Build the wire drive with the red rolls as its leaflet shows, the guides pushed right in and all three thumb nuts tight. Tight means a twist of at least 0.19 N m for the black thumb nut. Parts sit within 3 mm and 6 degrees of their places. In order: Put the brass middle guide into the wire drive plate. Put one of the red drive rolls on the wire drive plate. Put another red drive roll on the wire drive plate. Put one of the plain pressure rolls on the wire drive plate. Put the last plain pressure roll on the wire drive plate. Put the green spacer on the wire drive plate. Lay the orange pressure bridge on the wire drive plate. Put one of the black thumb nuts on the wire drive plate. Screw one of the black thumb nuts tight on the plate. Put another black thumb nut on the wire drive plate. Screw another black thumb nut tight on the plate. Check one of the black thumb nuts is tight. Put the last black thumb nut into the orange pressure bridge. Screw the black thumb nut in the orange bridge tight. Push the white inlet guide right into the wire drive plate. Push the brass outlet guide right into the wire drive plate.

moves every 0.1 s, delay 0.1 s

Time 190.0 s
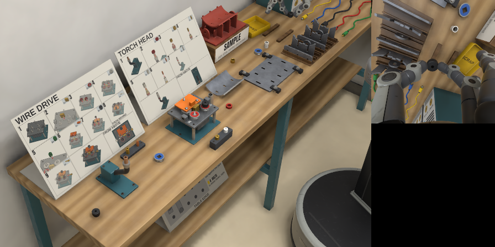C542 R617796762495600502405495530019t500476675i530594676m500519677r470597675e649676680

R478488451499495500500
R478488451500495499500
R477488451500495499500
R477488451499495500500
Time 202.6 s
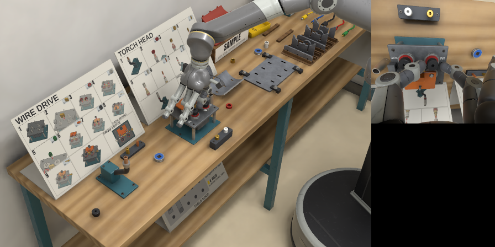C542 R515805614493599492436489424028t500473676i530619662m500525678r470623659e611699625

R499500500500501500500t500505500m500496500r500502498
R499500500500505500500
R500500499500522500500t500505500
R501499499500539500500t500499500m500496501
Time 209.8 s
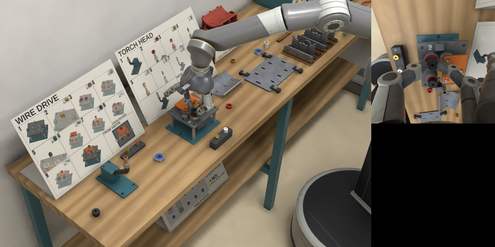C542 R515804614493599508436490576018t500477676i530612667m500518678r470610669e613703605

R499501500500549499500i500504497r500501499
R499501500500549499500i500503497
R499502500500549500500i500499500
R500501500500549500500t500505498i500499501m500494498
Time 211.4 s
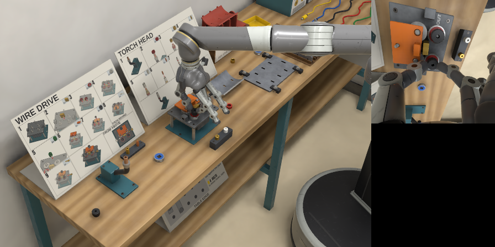C542 R514804614508600495582490444017t500477676i530611667m500518678r470610668e606726603

hold
R501500500500478499500t500503499m500496499
R501498499500457499500t500501500m500499500
R500498500499450500500t500499500m500502500
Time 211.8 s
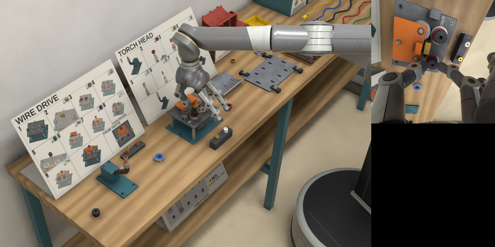C542 R514804614510599497592490463017t500477676i530611667m500518678r470610668e605726604

R500499499499449500500t500498500m500503500
R501500499500450500500t500496500m500505500
R500500500500451500500
R500499500500451500500t500497500
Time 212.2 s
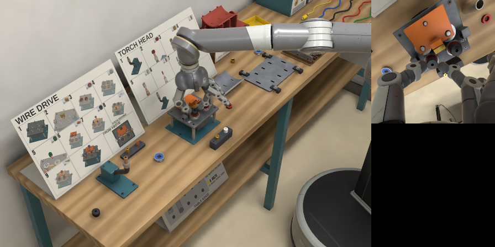C542 R514804614510599504592490539023t500474676i530611667m500521678r470610668e605724605

R501499500500450500500t500499500i500506496m500502500r500506496
R501499499500450500500i500509493m500502500r500510493
R501500500500451501500i500510492r500511492
R500500500500451501500i500508494r500508493
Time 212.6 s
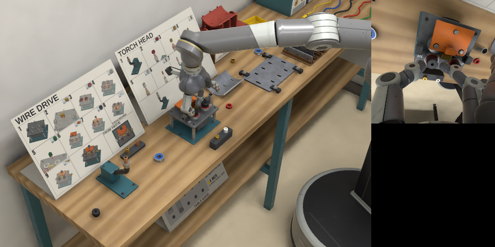C542 R514804614504599509538490592028t500473676i530617663m500524678r470618663e608718602

R500499500501451500500i500505496
R500499500501451500500i500503498r500503497e508482499
R501500500500451500500r500505496
R501500500500451500500
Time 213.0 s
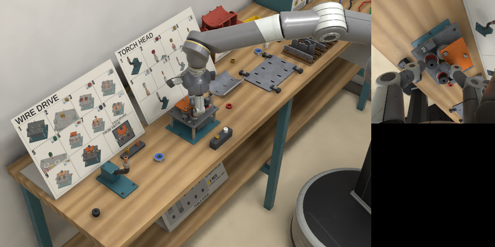C542 R514804614496599510464489593028t500473676i530624657m500524678r470620661e612709602

R500499501500451500500
R501499501500451500500
R501499500500451500500
R501500501500451500500
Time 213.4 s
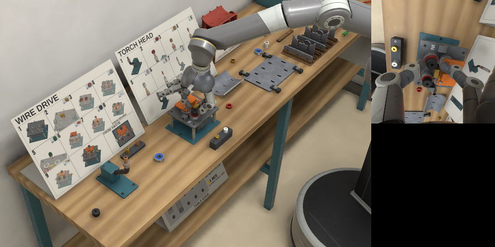C542 R515804614491599505410489542028t500473676i530625657m500524678r470625657e614701607

R500500501499451500500
R499500501499451500500
R500501501500451500500
R500502500500451500500
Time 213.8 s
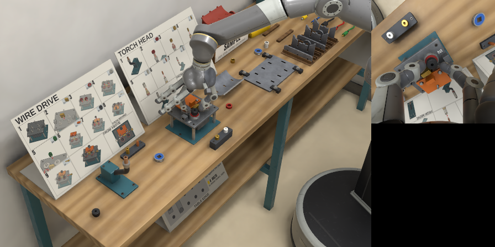C542 R514804614490599497406489468028t500473676i530625657m500524678r470625657e613697617

R499503500500455500500
R500502501500472499500
R500501501500490499500
hold
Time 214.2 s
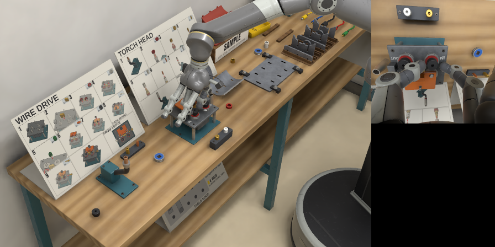C542 R514805614493599492436490424028t500473676i530625657m500524678r470625657e611700625

hold
R500500500500502500500t500504500m500498501
R500500499500506500500t500506500m500496501
R500500499500521500500
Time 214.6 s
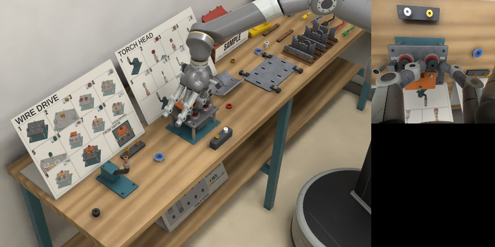C542 R514805614494599492435490425026t500474676i530625657m500524678r470625657e611700625

R501500499500538501500t500501500m500494500
R501499498500547501500m500494499
R500499498500550500500t500504499m500495498r500499501
R500500499500550500500t500509497i500497502m500491496r500496503
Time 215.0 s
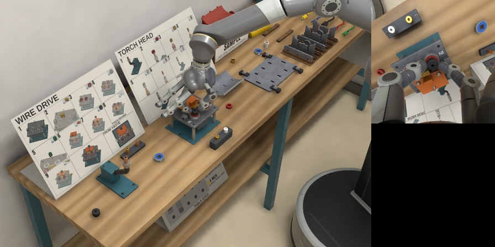C542 R515805614490599497404489474022t500475677i530625657m500520679r470625657e613698619

R500501500500549500500t500513496i500493506m500486495r500493506
R500500500500549500500i500492506m500486495r500493506
R500500500500549500500i500492506r500492506
R499501500501549500500i500492506r500492506
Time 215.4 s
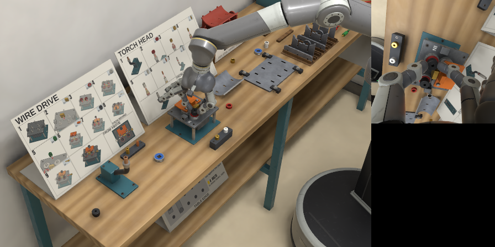C542 R515805614491599505413490548018t500477676i530617663m500519678r470619662e613700609

R499500500501549500500i500492505r500492506
R499500500500549500500i500492505r500492505
R499501501500549500500i500492505r500492505
R500501501500549500500i500492505r500492505
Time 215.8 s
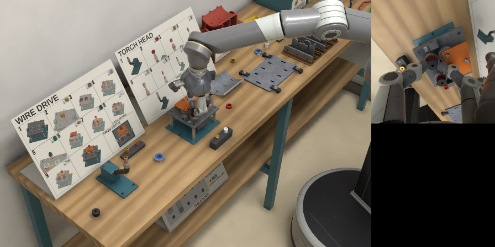C542 R514805614497599510470490595018t500477676i530608669m500519678r470608669e612708602

R500501500500550500500i500492505r500492505
R500501501500550500500i500492504
R500501501500549500500
R500501501500549500500
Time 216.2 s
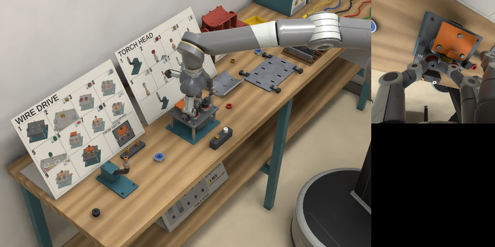C542 R514805614504599510544489589018t500477676i530598675m500519678r470600675e609717601

R500501501500549500500i500497501
R500501501499549500500
R500500501499549500500
R501501501500549500500
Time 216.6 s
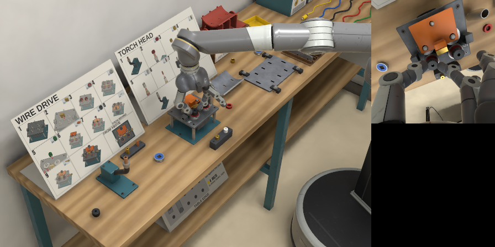C542 R514805614510599504594490534018t500477676i530595676m500519678r470599675e606724604

R501501500500549500500
R501501500500550500500e500504496
R501501500499547500500
R501500500500530500500
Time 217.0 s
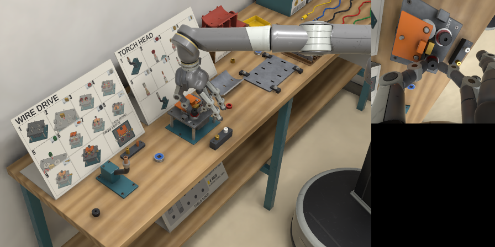C542 R514805614510599496591490460018t500477676i530595676m500519678r470599675e605726605

R501500500500511500500
hold
hold
R500499499500477500500t500506498m500493497
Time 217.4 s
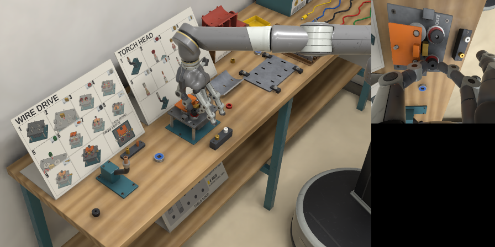C542 R514805614509599494582489443018t500477676i530595676m500518678r470599675e606726603

R500497499500456500500t500501500m500499500
R500497499500450500500t500499500m500501500
R500497499500449500500t500497500m500503500
R501499499500450500500t500496500m500504500
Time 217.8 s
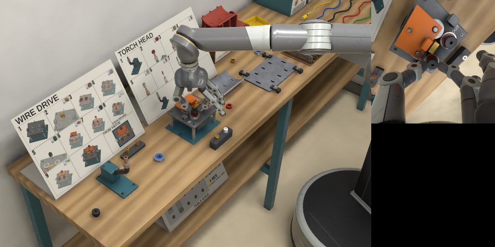C542 R514804614511599500599489501020t500476677i530595676m500519678r470599675e605726605

R500500499500450500500t500496500m500505500
R500499500500451500500t500498499i500511494r500509494
R501500500500451500500i500517491r500517489
R501499500500450500500i500517491r500519487
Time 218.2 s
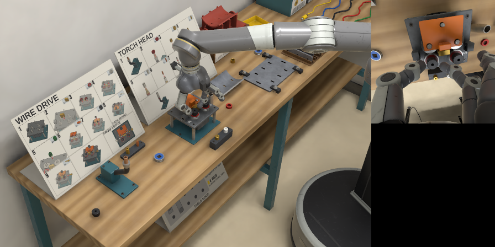C542 R514804614508599507570489570028t500473676i530599674m500524678r470603673e606722604

R501499500500451500500i500516490m500501500r500515489
R500499500500451500500i500514490r500510492e508482494
R500500500500450500500i500511491r500507495
R501500499500451500500
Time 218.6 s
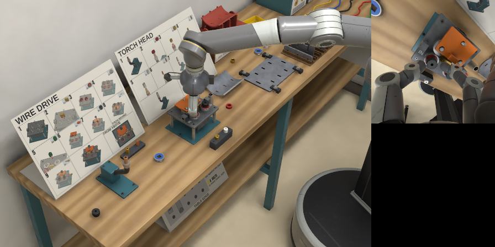C542 R514804614501599510501490599029t500473676i530620661m500525678r470621660e610714601

R501499500500451501500
R500499501500451501500
R501500501500451500500r500501499
R500500501500451500500
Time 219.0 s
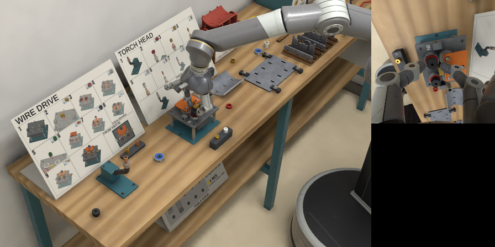C542 R514804614493599508432489573029t500473676i530624657m500525678r470623658e613705603

R500499500500451500500r500502498
R501499501500451500500
R500500501500451500500
R500501501500451500500
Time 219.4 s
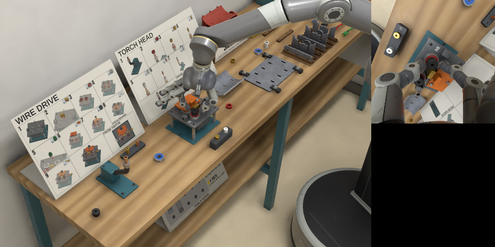C542 R515804614489599501401489505029t500473676i530624657m500525678r470623659e614699612

R500501501500451500500
R500502501500452500500
R499502500500455499500
R500502500499471499500
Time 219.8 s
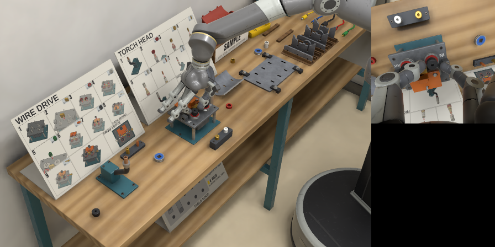C542 R515804614491599494424489436029t500473676i530624657m500525678r470623659e612698622

R500501500499490500500
hold
hold
R500500500500502500500t500503500m500497500r500502498
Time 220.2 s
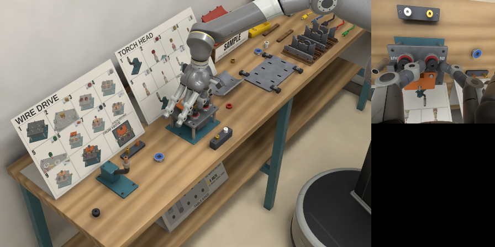C542 R515805614493599492437489423029t500473676i530624657m500525678r470623659e611699625

R500500500500506500500t500504500m500495500
R500500500500522500500t500504500
R500500500500538500500t500504500m500495500
R500500499500546500500t500499500m500495500
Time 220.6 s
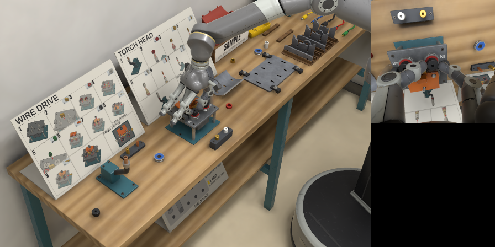C542 R514805614492599494420489441022t500475676i530624657m500521678r470622660e611699623

R501500498500549500500t500502499m500497499
R501500498500550500500t500506498i500496504m500492497r500500499
R500501499500549500500t500510497i500493506m500487495r500496503
R500500500500549500500i500493506m500487495r500493506
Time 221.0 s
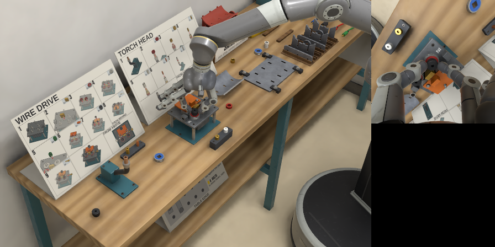C542 R515805614490599501401489512020t500476675i530623659m500519678r470620661e613698614

R500500500500549500500t500510497i500492506m500486495r500493505
R500501500501549500500i500492506r500495504
R500501500501549500500i500492506r500496503
R500501500500550500500i500492505r500494504
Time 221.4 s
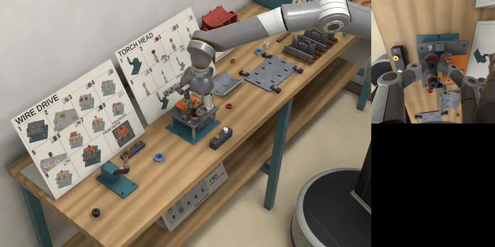C542 R515805614493599508437489577018t500477675i530613666m500518678r470611668e613703605

R500501501500549500500i500492505r500497502
R499501501500549499500
R500501500500549500500i500493504r500499500
R500501501500549500500
